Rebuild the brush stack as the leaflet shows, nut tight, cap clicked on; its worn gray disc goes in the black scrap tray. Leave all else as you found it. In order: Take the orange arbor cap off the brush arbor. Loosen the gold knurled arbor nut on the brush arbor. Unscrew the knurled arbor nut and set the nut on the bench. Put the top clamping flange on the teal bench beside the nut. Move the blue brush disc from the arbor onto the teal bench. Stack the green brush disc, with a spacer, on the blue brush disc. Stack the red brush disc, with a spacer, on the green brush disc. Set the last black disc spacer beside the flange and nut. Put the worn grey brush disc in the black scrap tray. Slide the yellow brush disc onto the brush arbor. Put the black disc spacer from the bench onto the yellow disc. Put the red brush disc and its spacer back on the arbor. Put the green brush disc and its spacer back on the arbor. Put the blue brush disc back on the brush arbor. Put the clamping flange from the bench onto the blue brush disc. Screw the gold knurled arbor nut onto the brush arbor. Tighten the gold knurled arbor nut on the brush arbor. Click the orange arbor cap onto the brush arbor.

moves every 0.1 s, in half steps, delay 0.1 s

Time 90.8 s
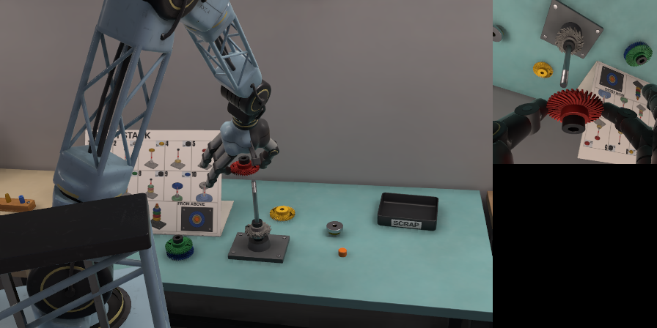C528 R484678585491589545402501480067t500454676i530595676m500544678r470597675e466537473

R395536503
R403544502
R411548503
R421552501
R429554500
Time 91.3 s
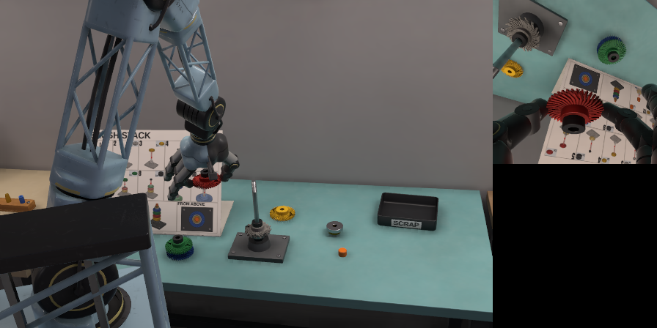C528 R459687586491589545402501480067t500454676i530595677m500544678r470596676e459536482

R437556501
R441562501
R443570500t500514498m500478496r500499500
R449582499t500506500m500490499
R458594500t500501500m500499500r500501500e526558595
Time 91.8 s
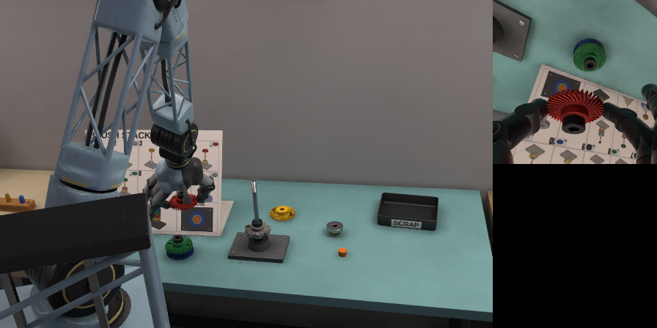C528 R442703586491589545402500480067t500454676i530595677m500544678r470595676e458541499

R472598500t500501500m500499500r500501500e540568593
R486592498m500499500e544570582
R494566499i500530481m500496500r500528481
R498540498t500507499i500525484m500487498r500524485
R502518500t500513498i500512492m500479496r500512493
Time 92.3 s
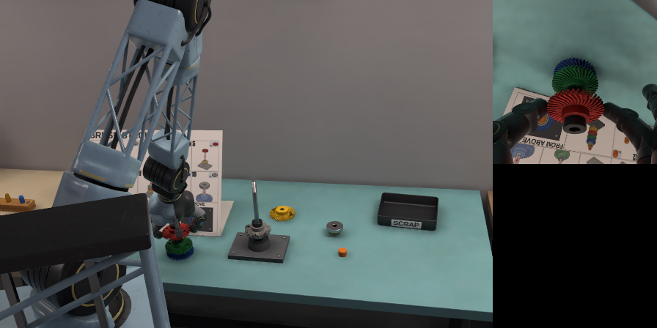C528 R436725586491589545402500479070t500453676i530601674m500546678r470601673e466556520

Rt500516497m500476495r500492505
Ri500497503r500492506
Rt500515497i500499500m500480496r500492505
Rt500511498i500499500m500484497r500492505
Rt500507500i500499500m500490499r500495503
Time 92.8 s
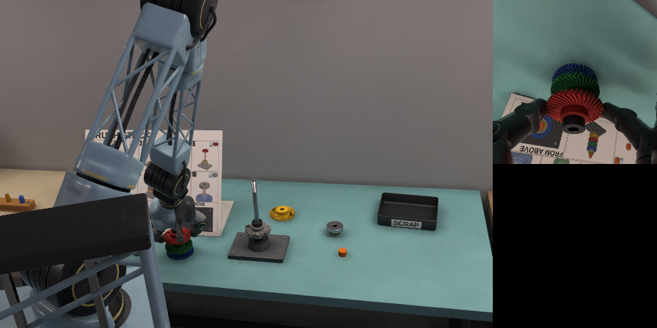C528 R436728586491589545402500479067t500454676i530610669m500544678r470609669e468558522

Rt500501500i500501500m500497500r500502499
Rt500499500m500499500r500506497
Rm500500499r500505497
Rt500499500m500501500
Rt500499500
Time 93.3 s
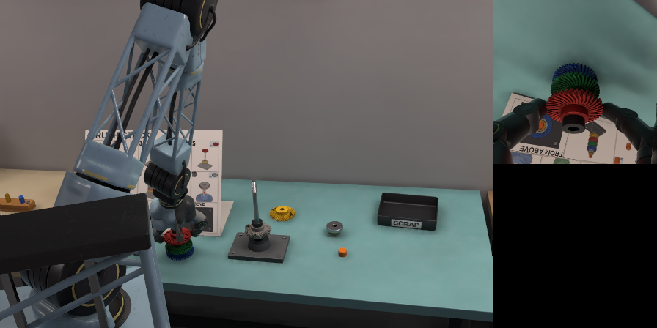C528 R436728586491589545402500479070t500452676i530610669m500545678r470610669e468558522

Rt500496500m500503500
Rt500495500i500506496m500504500r500506495
Rt500497500i500510492r500510492
Ri500510492r500511491
Ri500509493r500509493
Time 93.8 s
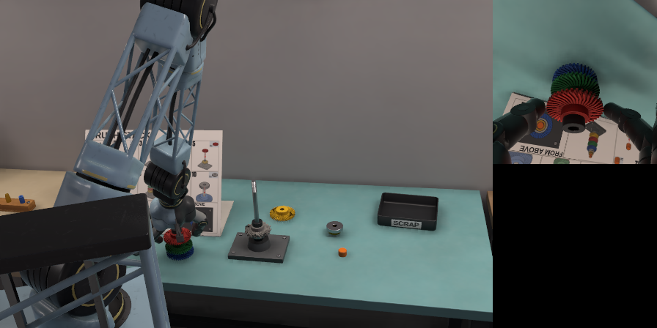C528 R436727586491589545402500479078t500448676i530613667m500549678r470614665e468558522

Ri500509492r500506495
Ri500505496
Ri500504496
Rr500501499
hold
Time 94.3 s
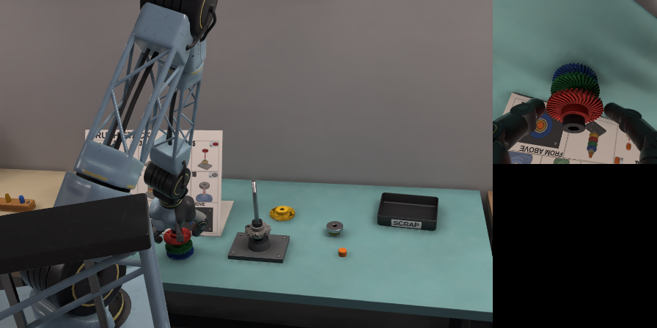C528 R436727586491589545402500479079t500448676i530623659m500550678r470624657e468558522

R500482500
R500456500t500501500m500499500
R500424500t500504500m500496500
R502404500t500508500m500492500
R516394500t500511500m500490500
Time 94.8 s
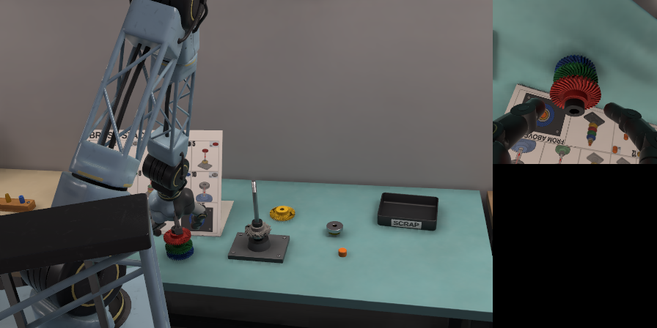C528 R436720586491589545402500479077t500449676i530624657m500549678r470624657e463551515

R532396499t500512500m500489500
R553408500t500512500m500488500
R563426501t500501500m500498500
R569438500t500505499i500498502m500492498r500498502e510482432
R577446501t500502500i500501500m500498500r500501500e514488441
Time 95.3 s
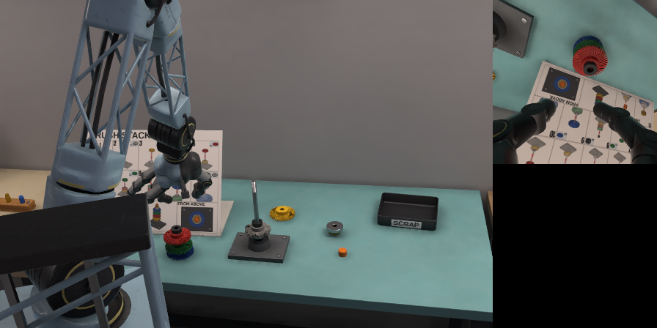C528 R445696586491589545402501480049t500463676i530624657m500535678r470624657e455537491

R583450500t500505500m500496500e517492449
R595454498t500504500m500498501e524496454
R603460499t500505499i500498501m500492499r500497502
R609470498t500501500i500501499m500500501r500499500
R609480498t500502500i500502498m500497500r500499500
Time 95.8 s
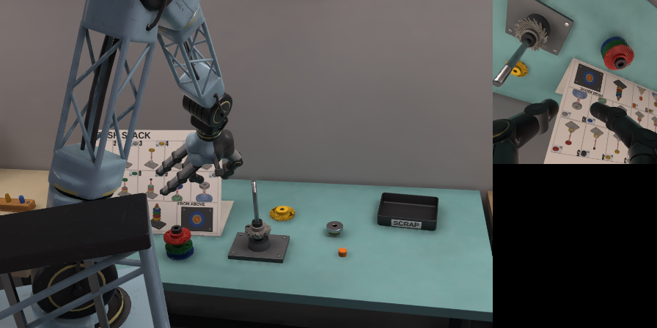C528 R467683585491589545402501479039t500467676i530623659m500529678r470624657e459535478

R599494498t500500501i500503497m500502501r500502499
R583510498i500504496m500501500r500501500
R553532500i500505496r500501500
R526552500i500503497
R504576501i500503497
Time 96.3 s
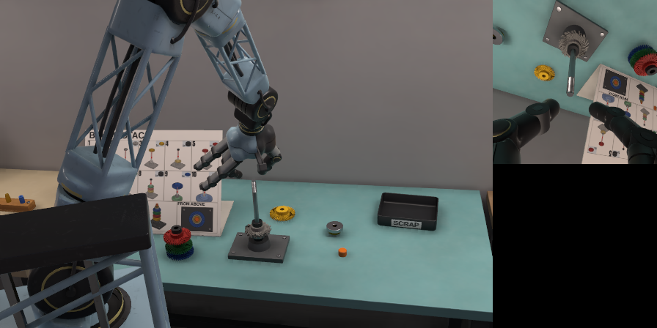C528 R490683585491589545402500479038t500468676i530622660m500529678r470625657e472540475

R500596500
R498610500
R500610500
R500598498
R498578498
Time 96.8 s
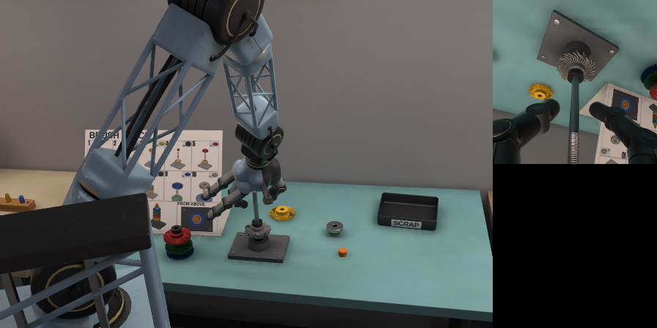C528 R490704585491589545402500479039t500468676i530624657m500530678r470625657e488553486

R498550498
R498526498t500502500m500498500
R500510498t500506500m500495500
R500506498t500509500m500492500
Rt500506500
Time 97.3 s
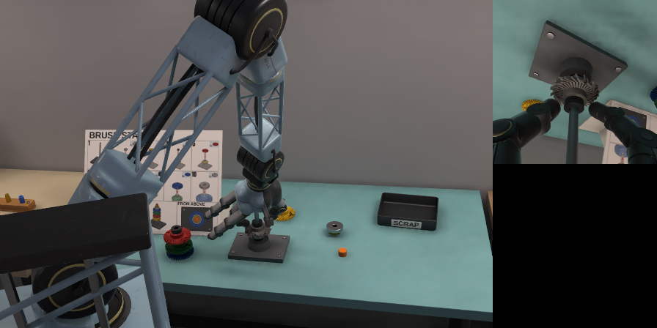C528 R490719585491589545402500479035t500470676i530624657m500528678r470625657e495560491

Rt500506500m500495500
Rt500501500m500495500
Rt500506498i500498502m500493497r500499501
Rt500511496i500493506m500485494r500495504
R500492500t500515494m500479491r500492507
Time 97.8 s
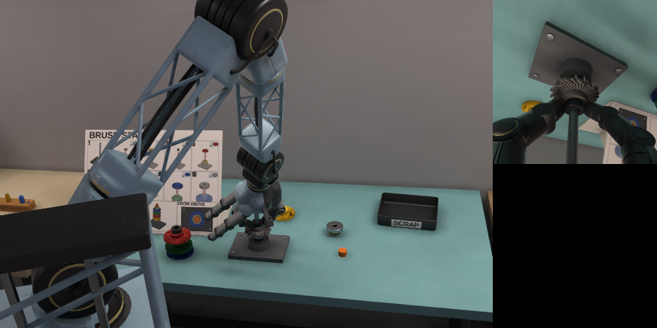C528 R490719585491589545402501480022t500476676i530624658m500521678r470625657e495560492

R500474500i500492506r500493506
R500448500t500515495i500492506m500479492r500492506
R498420500i500492506r500492506e448448465
R498398500i500492505r500492506
R498388500i500492505r500492505
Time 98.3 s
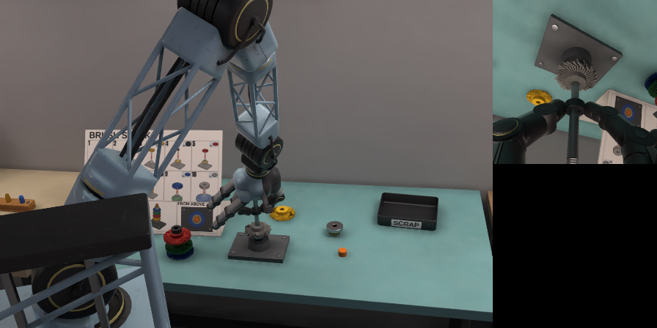C528 R490707585491589545402501480020t500477676i530611667m500521678r470613667e489554488

R500388500i500492505r500494504
R500392500i500492505r500497502
R502402502i500492504r500496502
R510422502i500495502r500498501e454472474
R531448507
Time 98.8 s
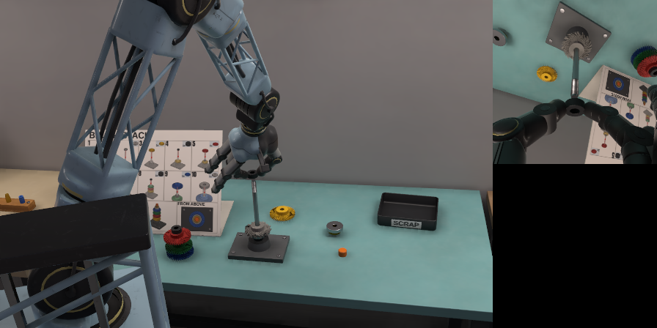C528 R491681585492589545402501480020t500477676i530599675m500521678r470604672e471540475

R563468517500500502500i500496501r500497501
R590486523
R607504527
R607522527r500496502
R603536525r500495502
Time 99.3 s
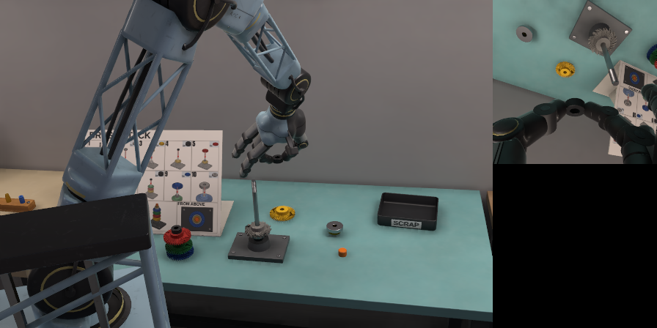C528 R510676590490589545402500480020t500477676i530594676m500521678r470600674e476542475

R597552524
R590566523
R580578521
R567588516
R555596514
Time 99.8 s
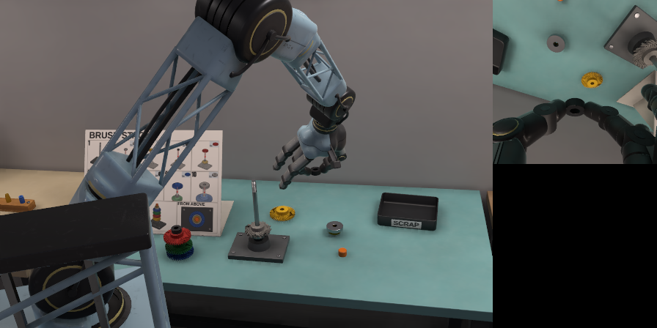C528 R533691595490589545402499479020t500477676i530594676m500521678r470595676e496558482

R544602512e552566535
R533608507t500512495m500481492r500499500e548566535
R523610505t500511496m500482493e552572525
R514608502m500484494e555576514
R508598501t500510496e544568512
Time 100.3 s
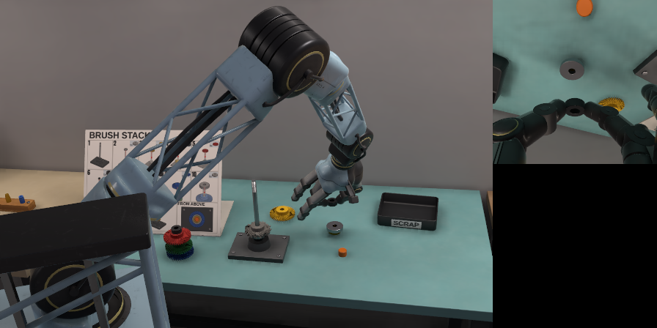C528 R542718598490589545402499479020t500477676i530594676m500521678r470594676e511576489

R500576500e528550514
R498548500e516532512
R500524500e507514507
Rt500512496m500482493e501504504
Rm500480493
